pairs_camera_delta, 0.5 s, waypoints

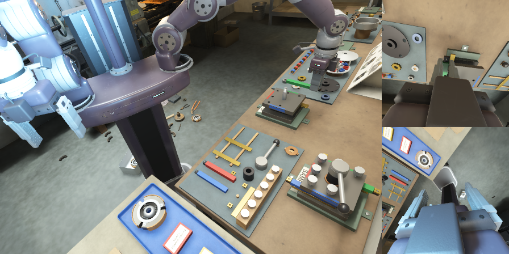R -298 19 478, 17 73 67, -98 20 2, 94. L 465 -153 795, 15 73 67, -68 57 -47, 16. Base. Camera 613, -16 -73 -67

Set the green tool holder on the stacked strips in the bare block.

R: position x=+0 y=+0 z=+0 rotation rx=+0.1 ry=+0.0 rz=+0.0 | L: position x=+9 y=+20 z=+21 rotation rx=+0.3 ry=-0.9 rz=-1.2 grip=-15 | base forward=+0 left=+0 turn_left=+0.0
